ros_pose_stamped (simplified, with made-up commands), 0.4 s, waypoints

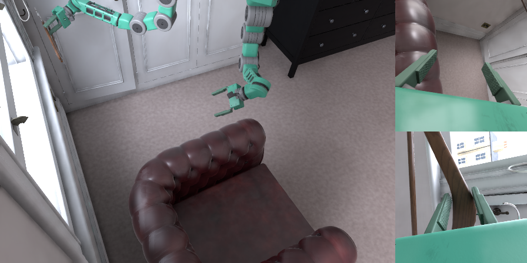R 286 -838 525, 96 -23 -19, 19 0 98, 45. L 374 173 452, 17 -76 -62, -84 -44 30, 104. Base. Camera 1425 418 1661, -57 -18 -80, -35 94 4
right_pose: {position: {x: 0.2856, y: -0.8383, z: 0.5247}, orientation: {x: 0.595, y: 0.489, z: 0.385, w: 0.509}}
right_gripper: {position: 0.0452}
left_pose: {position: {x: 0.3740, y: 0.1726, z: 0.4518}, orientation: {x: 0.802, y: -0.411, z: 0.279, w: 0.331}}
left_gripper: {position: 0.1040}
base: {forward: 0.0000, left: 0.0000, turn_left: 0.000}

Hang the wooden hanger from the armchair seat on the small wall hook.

right_pose: {position: {x: 0.3178, y: -0.8810, z: 0.5359}, orientation: {x: 0.593, y: 0.495, z: 0.371, w: 0.515}}
right_gripper: {position: 0.0357}
left_pose: {position: {x: 0.3742, y: 0.1722, z: 0.4518}, orientation: {x: 0.802, y: -0.411, z: 0.279, w: 0.331}}
